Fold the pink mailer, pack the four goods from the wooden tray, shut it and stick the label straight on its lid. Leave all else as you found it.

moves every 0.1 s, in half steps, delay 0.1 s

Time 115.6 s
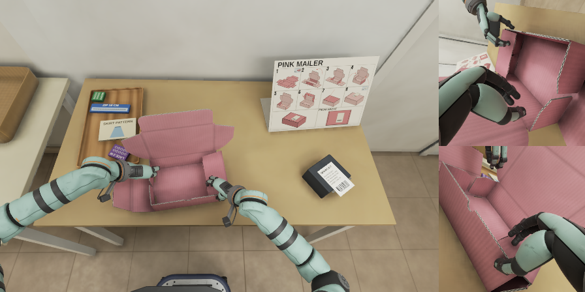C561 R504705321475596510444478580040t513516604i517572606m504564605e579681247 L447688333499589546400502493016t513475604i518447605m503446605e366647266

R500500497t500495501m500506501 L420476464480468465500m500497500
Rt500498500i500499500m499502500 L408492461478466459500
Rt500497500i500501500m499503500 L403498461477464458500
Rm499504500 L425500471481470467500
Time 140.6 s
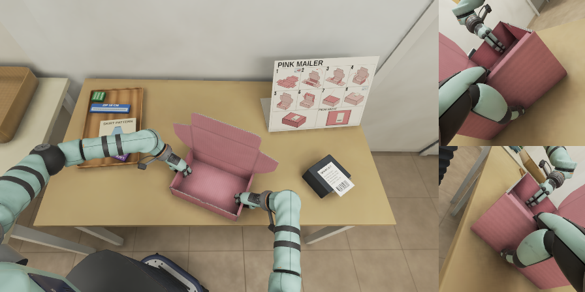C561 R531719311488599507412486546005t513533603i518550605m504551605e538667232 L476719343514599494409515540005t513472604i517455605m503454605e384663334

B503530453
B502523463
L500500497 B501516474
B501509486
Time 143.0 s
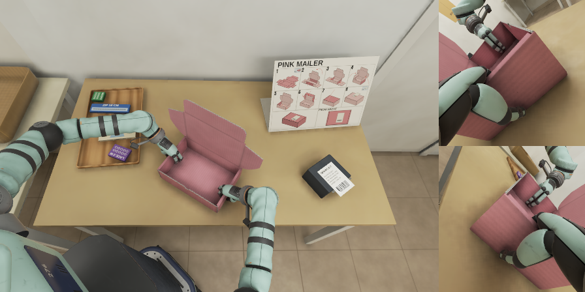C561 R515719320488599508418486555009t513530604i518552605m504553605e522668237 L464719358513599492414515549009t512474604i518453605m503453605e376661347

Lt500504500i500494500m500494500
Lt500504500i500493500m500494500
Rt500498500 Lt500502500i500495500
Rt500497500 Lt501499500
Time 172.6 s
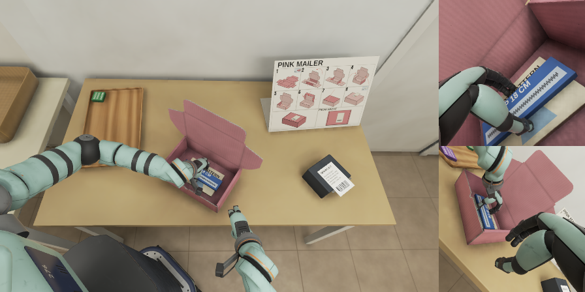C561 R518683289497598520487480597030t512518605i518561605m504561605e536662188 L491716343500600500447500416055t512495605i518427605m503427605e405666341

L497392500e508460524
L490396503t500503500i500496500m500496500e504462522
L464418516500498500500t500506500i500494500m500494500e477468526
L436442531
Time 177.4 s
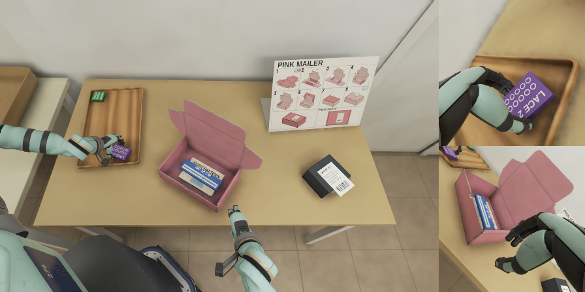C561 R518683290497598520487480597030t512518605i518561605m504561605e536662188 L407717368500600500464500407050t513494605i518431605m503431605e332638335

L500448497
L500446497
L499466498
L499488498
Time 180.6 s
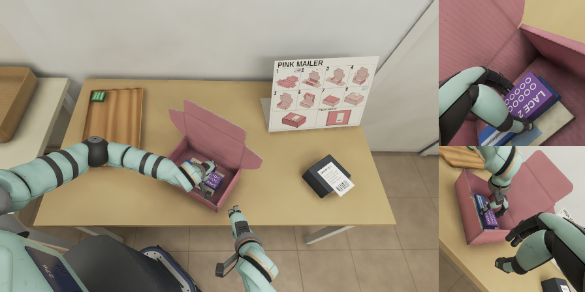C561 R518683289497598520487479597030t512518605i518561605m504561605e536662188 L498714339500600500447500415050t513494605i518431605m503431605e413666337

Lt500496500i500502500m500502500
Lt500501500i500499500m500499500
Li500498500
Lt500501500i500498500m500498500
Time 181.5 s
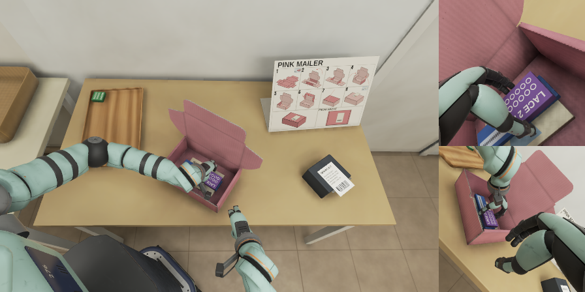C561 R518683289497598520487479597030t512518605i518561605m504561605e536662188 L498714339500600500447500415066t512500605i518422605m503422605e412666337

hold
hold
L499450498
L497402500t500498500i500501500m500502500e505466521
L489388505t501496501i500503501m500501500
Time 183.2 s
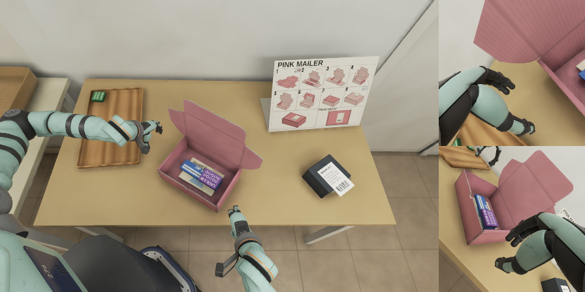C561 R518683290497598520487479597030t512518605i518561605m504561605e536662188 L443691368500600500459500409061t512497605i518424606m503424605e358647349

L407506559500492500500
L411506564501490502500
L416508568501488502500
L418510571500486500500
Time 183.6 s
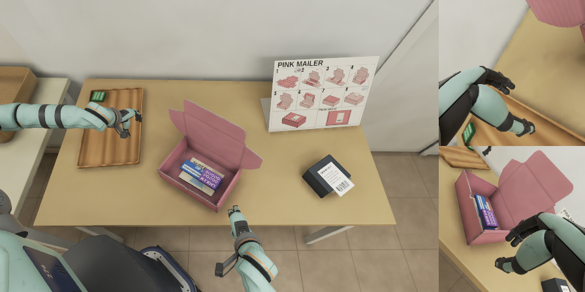C561 R518683290497598520487480597030t512518605i518561605m504561605e536662188 L424693383500600500466500406061t512497605i518424606m503424605e343637344

L421510574500486500500
L422510576501486502500
L423510575501486502500
L423510575502486499500
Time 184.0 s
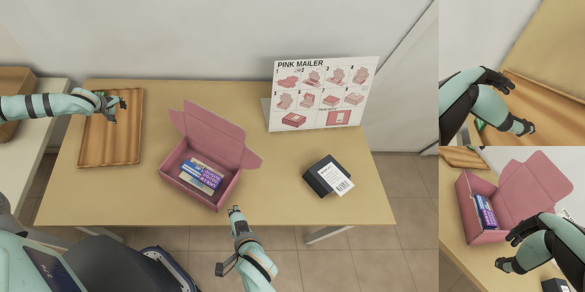C561 R518683290497598520487480597030t512518605i518561605m504561605e536662188 L406696400500600499476499403061t512497605i518424606m503424605e338632341

L421510574502486499500
L421510574501486502500
L423510575501486502500
L425510574503486500500
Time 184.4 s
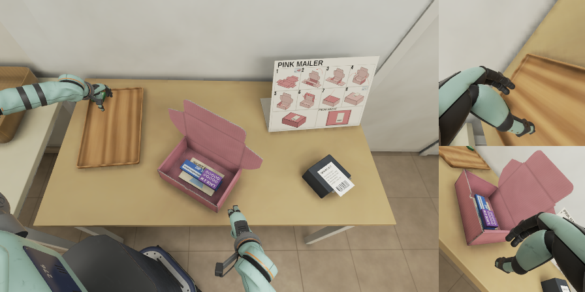C561 R518683290497598520487480597030t512518605i518561605m504561605e536662188 L389699417500600499486499401061t512497605i518424605m503424605e338632341

L425512574503486500500
L423510575501486502500
L430510570501486502500
L459506542
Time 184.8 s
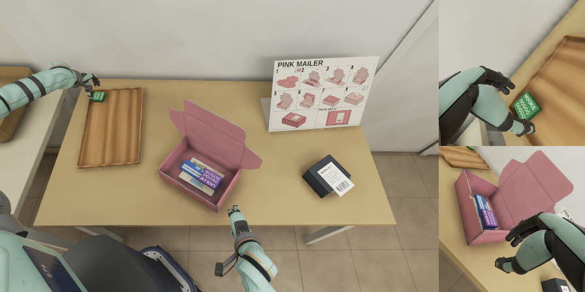C561 R518683290497598520487480597030t512518605i518561605m504561605e536662188 L372702434500600500497500400061t512497605i518424605m503424605e345639344

L488500511
hold
hold
hold
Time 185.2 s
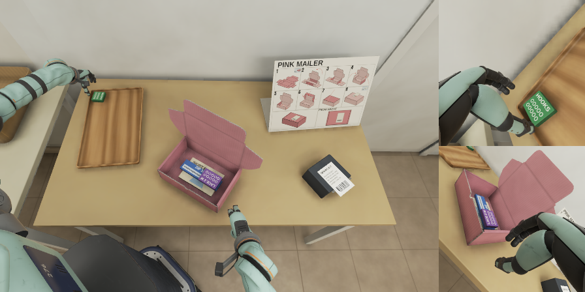C561 R518683290497598520487480597030t512518605i518561605m504561605e536662188 L370702436500600500498500400061t512497605i518424605m503424605e346640345

hold
L504496495
L504496495
hold
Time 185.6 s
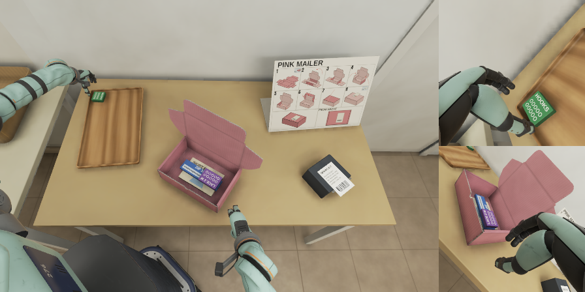C561 R518683290497598520487480597030t512518605i518561605m504561605e536662188 L371702436500600500498500400061t512497605i518424605m503424605e346640345

hold
L498516504486502501500
L500538510476504500500
L506546505483504500500
L504542499
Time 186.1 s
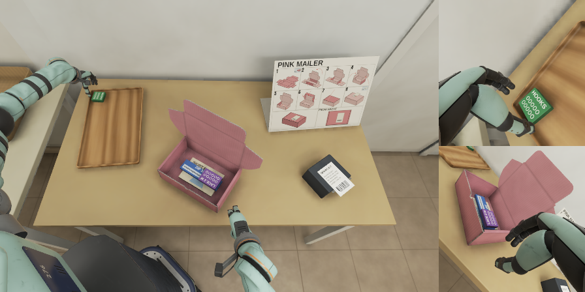C561 R518683290497598520487480597030t512518605i518561605m504561605e536662188 L371708437500599489496489401061t512497605i518424605m503424605e357645349

L499532496
L498522494
L499510496500500500500
L500500497
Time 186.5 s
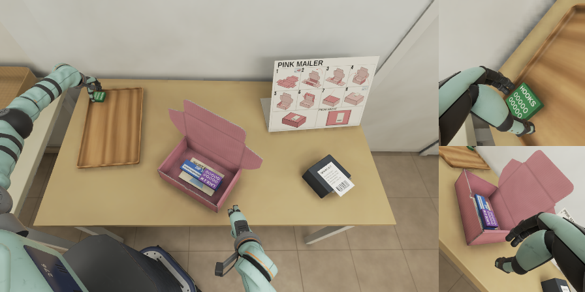C561 R518683290497598520487480597030t512518605i518561605m504561605e536662188 L371716437499599488495488401061t512497605i518424605m503424605e361648349

L500500493504500502500
L499504486510500500500
L498510484516500498500
L498516487519500499500
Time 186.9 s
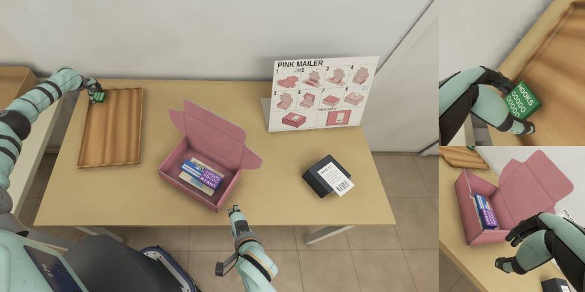C561 R518683290497598520487480597030t512518605i518561605m504561605e536662188 L371717436499600493495493400061t512497605i518424605m503424605e354649346

L500510490512500499500
Lt500499500i500502500m500503500
Lt500497500i500504500m500505500
Li500504500
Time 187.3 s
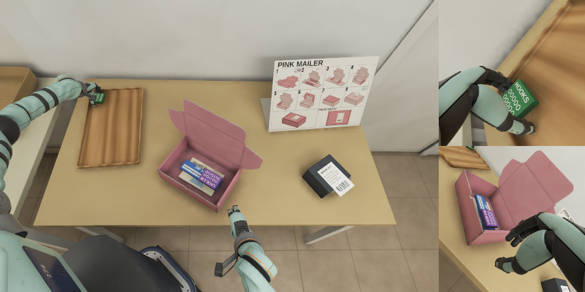C561 R518683290497598520487480597030t512518605i518561605m504561605e536662188 L371719435500600500495500400060t513497605i518425605m503425605e351650344

Lt500497500i500504500m500505500
Lt500497500i500505500m500505500
Lm500505500
Lt500497500i500505500m500505500
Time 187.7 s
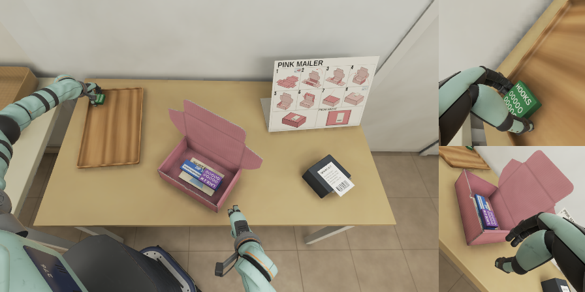C561 R518683290497598520487480597030t512518605i518561605m504561605e536662188 L371719435500600500495500400050t513494605i518430605m503431606e351650344

Lt500497500i500505500m500505500
Lt500502500i500505500m500501500
Lt500497500i500502500m500501500
Lt500490499i500504499m500502499
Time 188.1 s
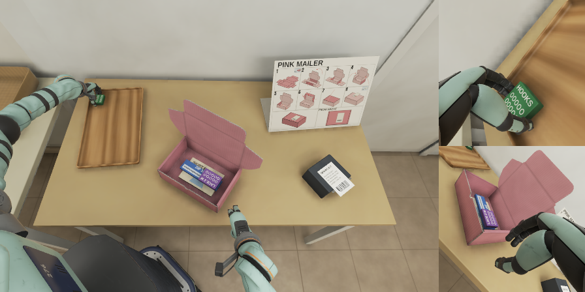C561 R518683290497598520487480597030t512518605i518561605m504561605e536662188 L371719435500600500495500400048t513495605i518434606m503434606e351650344

Lt501484499i499506499m500504499
Lt501486499
L500488497t501486499i500510499m500507499
L500478497
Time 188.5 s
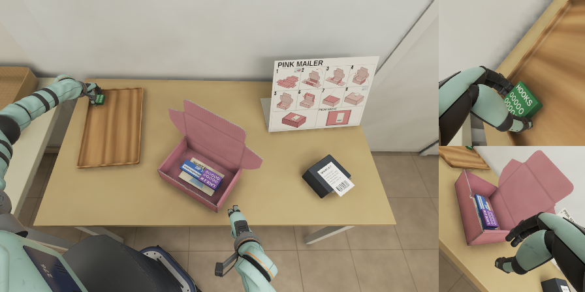C561 R518683290497598520487480597030t512518605i518561605m504561605e536662188 L371719435500600500495500400045t513492605i518434605m503434605e351649344

L500464497
L500452497
L500444497
L499446496e482464503
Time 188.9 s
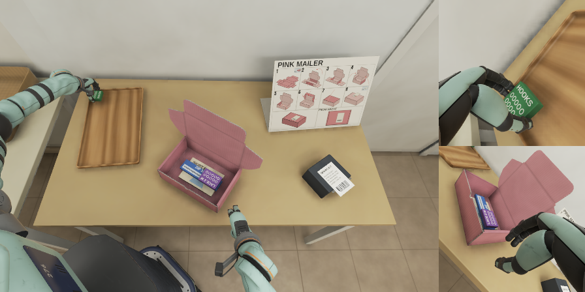C561 R518683290497598520487480597030t512518605i518561605m504561605e536662188 L371710435500600500495500400045t513492605i518435605m503435606e347644344

L499464496
hold
hold
hold
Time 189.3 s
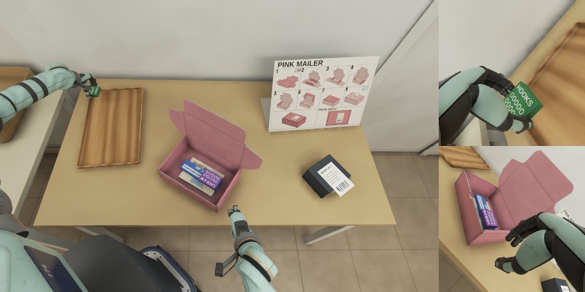C561 R518683290497598520487480597030t512518605i518561605m504561605e536662188 L371706434500600500495500400045t513492605i518435605m503435606e345641344

L527468476502506499500
L555440450502510499500
L566436435500510500500
L570444433500512500500
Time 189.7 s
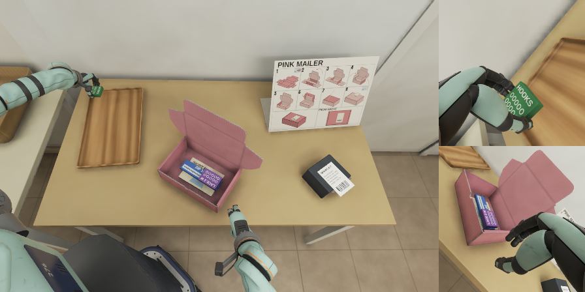C561 R518683290497598520487480597030t512518605i518561605m504561605e536662188 L380697426500600501490501401045t513492605i518435605m503435606e340632342

L575462429499514498500
L578480427497516500500
L577490425497518500500
L578494424500518500500
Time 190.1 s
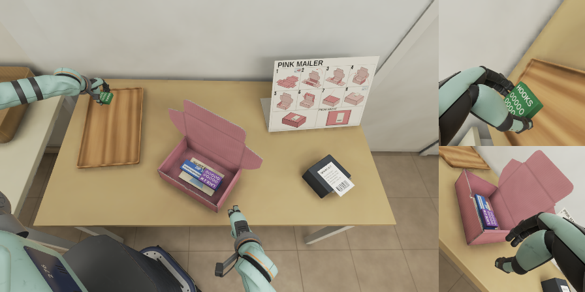C561 R518683290497598520487480597030t512518605i518561605m504561605e536662188 L397692411500600500478500402045t513492605i518435605m503435606e337627341

L578496424500518500500
L578496424499516498500
L578496424499516498500
L578496424499516498500
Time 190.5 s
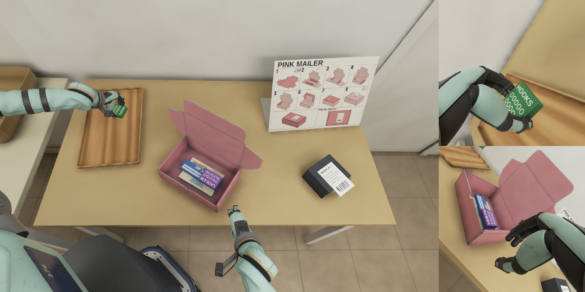C561 R518683290497598520487480597030t512518605i518561605m504561605e536662188 L414692394500600501466500406045t513492605i518435605m503435606e340630342

L578496424500518500500
L578496427500518500500
L580496430499516498500
L583496430497514500500
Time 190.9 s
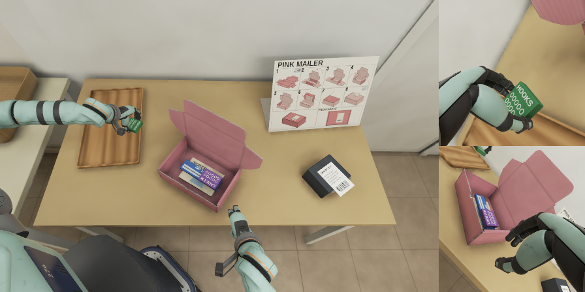C561 R518683290497598520487480597030t512518605i518561605m504561605e536662188 L432692378500600501455501411045t513492605i518435605m503435606e347639346

L586494435498510501500
L588492441500506500500
L591492445499504498500
L592492446499504498500
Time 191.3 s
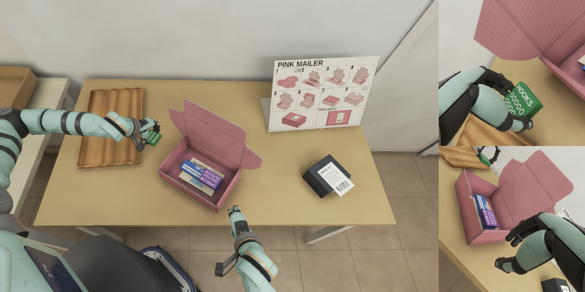C561 R518683290497598520487480597030t512518605i518561605m504561605e536662188 L451691365500600500450500413045t513492605i518435605m503435606e365650350

L591492449
L591492449502504499500
L593492448
L588498451500502500500
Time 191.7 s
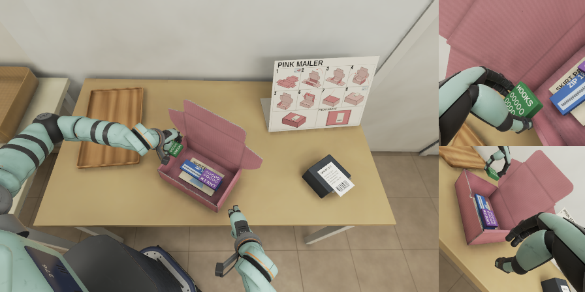C561 R518683290497598520487480597030t512518605i518561605m504561605e536662188 L472690354500600500448500415045t513492605i518435605m503435606e387656350

L565520463499502498500
L540544476
L515560489
L500564497
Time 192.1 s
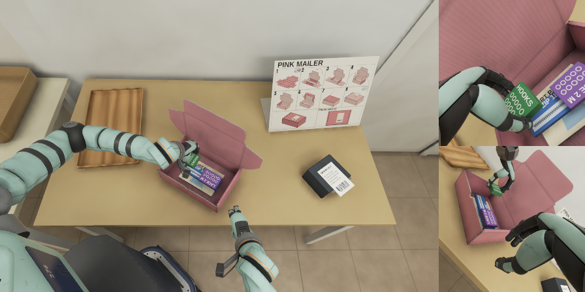C561 R518683289497598520487479597030t512518605i518561605m504561605e536662188 L483699349500600500447500415045t513492605i518435605m503435606e397661346

L497564500e496518488
L497560500
L497544500
L496528498500502500500
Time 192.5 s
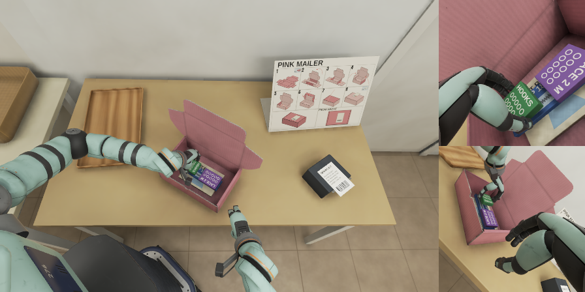C561 R518683290497598520487480597030t512518605i518561605m504561605e536662188 L483712349500600500447500415045t513492605i518435605m503435606e396665343

L497512500
Lt500489499i499506499m501504499
Lt500496500i500502500m500502500
Lt500501500i500499500m500499500
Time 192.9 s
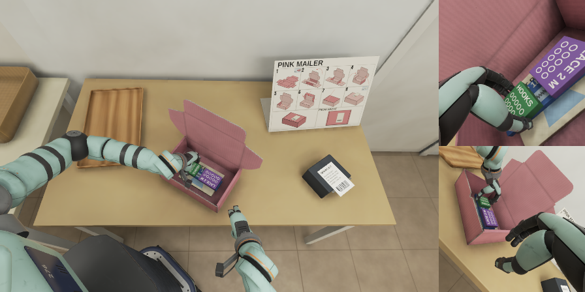C561 R518683290497598520487480597030t512518605i518561605m504561605e536662188 L483714349500600500446500416045t513493605i518434605m503435606e396666343

Lt500501500i500499500m500499500
Lt500501500i500498500m500498500
Lt500502500i500498500m500497500
Lt500505500i500493500m500493500
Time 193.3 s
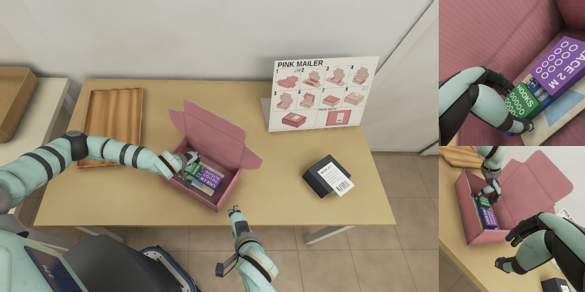C561 R518683290497598520487480597030t512518605i518561605m504561605e536662188 L483714349500600500446500416050t513495605i518432606m503432606e396666343

Lt500505500i500492500m500492500
Lt500502500
Lt500499500
hold
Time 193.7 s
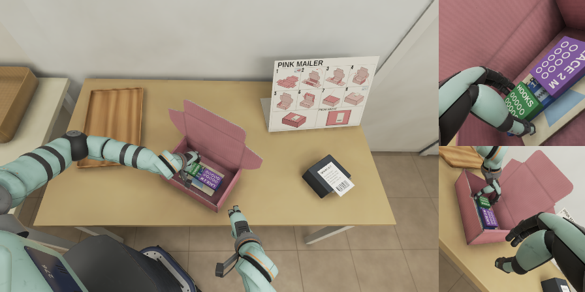C561 R518683290497598520487480597030t512518605i518561605m504561605e536662188 L483714349500600500446500416060t513497605i518424606m503425606e396666343

hold
hold
hold
L496498501
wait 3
L498456497
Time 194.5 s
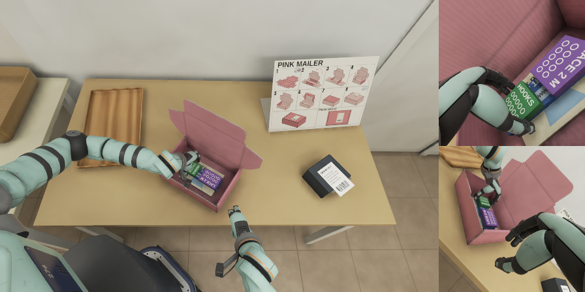C561 R518683290497598520487480597030t512518605i518561605m504561605e536662188 L482714349500600500446500416060t513497605i518424606m503425606e396666343

L494416495t500498500i500502500m500503500
L484406492503502498500t500493500i500508500m500508500
L471410491506508495500t500489500i500511500m500512500e478466524
L450420489511516492500t500489500i500511500m500512500e447464526
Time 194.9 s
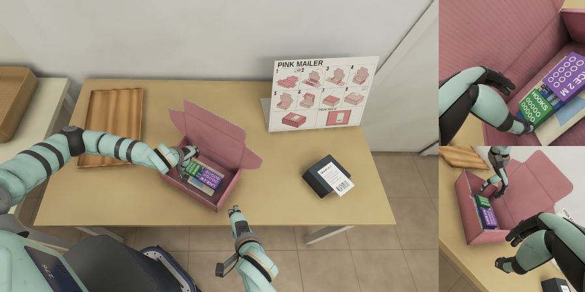C561 R518683289497598520487479597030t512518605i518561605m504561605e536662188 L480698348502600501445502416052t513494605i518429606m503430606e393660347

L432432487516526488500t500490500i500505500m500506500
L425438488518530487500t500497500i500505500m500503500
L427444488515528487500t500497500
L454466491509516491500t500498499i500504499m500502499
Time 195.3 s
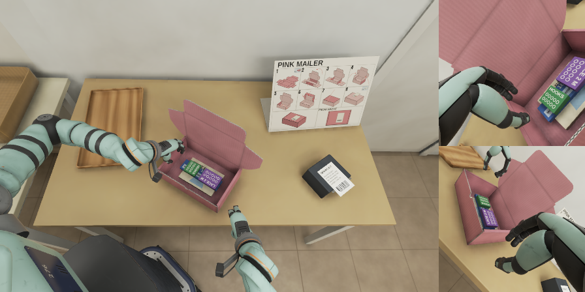C561 R518683290497598520487479597030t512518605i518561605m504561605e536662188 L466683346512599512431517429033t513484605i518438606m503438606e372652351

L485488496503506498500t500498500i500501500m500501500
L499498498t500499500
hold
R497492502502502499500t501503500i500498500m500498500 L496496501500504503500i500501500m500501500
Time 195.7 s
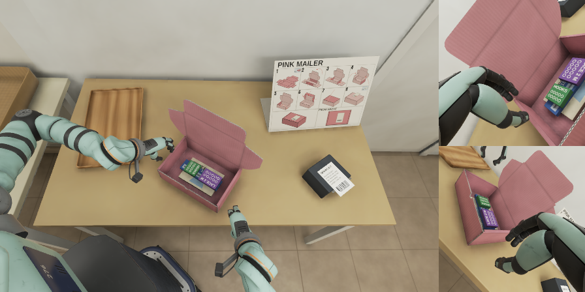C561 R518684290497598520487480597030t512518605i518561605m504561605e536662188 L463681345515598514428521434030t513482605i518440606m503439606e369651350

R484462526513510493500t501505499i500499500m500499500 L481492508498526511500t500499500
R473432551523518491500t501509499i500497500m500498500 L467486519496550522500
R467420563527520490500t500501500i500500501m499500500 L460480526493560527500
R468420568528520487500t500503500i500498500m500499500 L460480526493562527500
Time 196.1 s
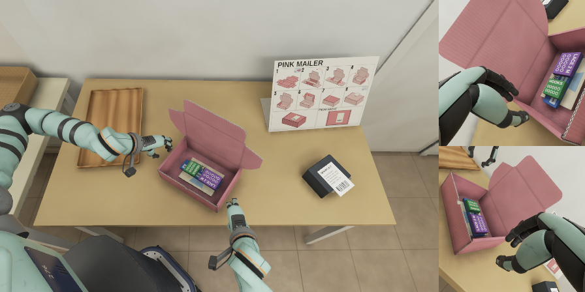C561 R515674298504595531494469595022t513524604i518559605m504559605e535665198 L458680348506599510412510454029t513481605i518440605m503440606e361638352

R474422570528522487500t500497500i500499500m500499500 L464480526493562527500
R478426572527522490500 L467480526493562527500
R483430579516524496500e467506615 L472482525493562527500
R490434586502528503500 L479484525495562524500
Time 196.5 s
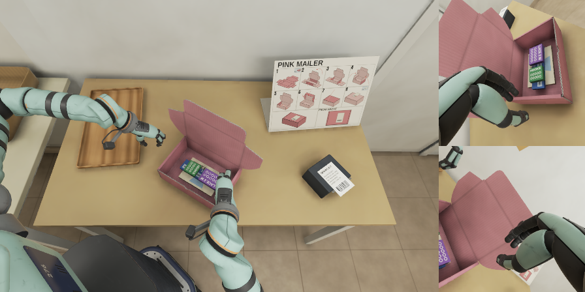C561 R510657315518587547507452587023t513522604i518558605m504558605e530667221 L449676354488599506401488499028t513481605i518441605m503440606e359627353

R496440594493528510500 L483488524503558508500
R501446598486528515500 L488490524513554488500
R503448596484528516500 L489492523520552473500
R506450597484528516500 L494494522524550465500
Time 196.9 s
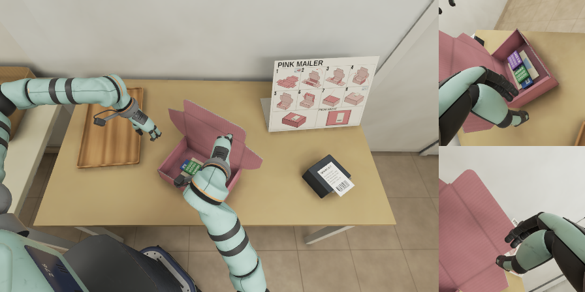C561 R510645336519591536530460587024t513521604i518558605m504558605e522655249 L447674360493598516409487540028t513481605i518441605m503440606e357629352

R509454597484528516500e456396593 L499496523525550460500
R509458592484526516500e465376575 L504498526525550460500e477550482
R509472553491518509500e479414542 L505500528525550460500
R507488513 L508502529525548460500
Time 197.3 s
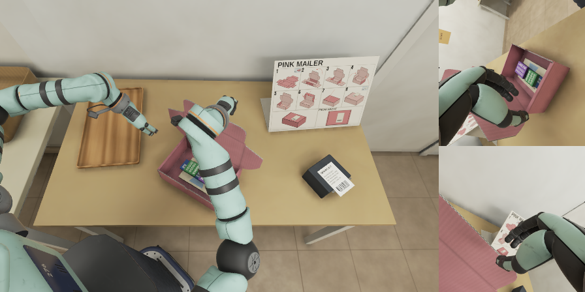C561 R511636356514597521550475583024t513521604i518558605m504558605e514634265 L448674367530591529429501570028t513481605i518441605m503440606e351638348

R505496496501500502500 L510500527525548460500
L511500529525550460500
L511502532527550459500
L508502531524546461500
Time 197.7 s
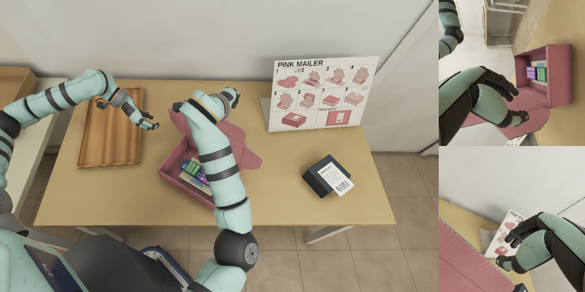C561 R511636357513597521551475582024t513521604i518558605m504558605e514633265 L451674374567570525461504592028t513481605i518441605m503440606e356652346

L504500516515528477500
L502498503507508493500
hold
hold
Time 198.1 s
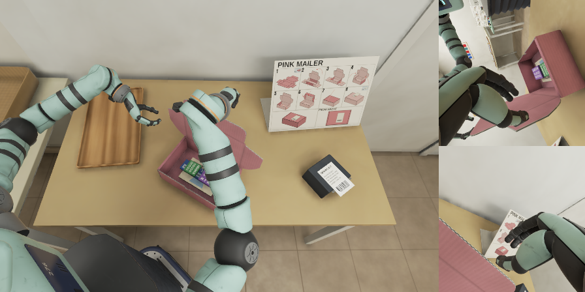C561 R511636357513597521551475582024t513521604i518558605m504558605e514633265 L452674378580557518478500598028t513481605i518441605m503440606e360655346

hold
L500496497
L502496496
R502496496
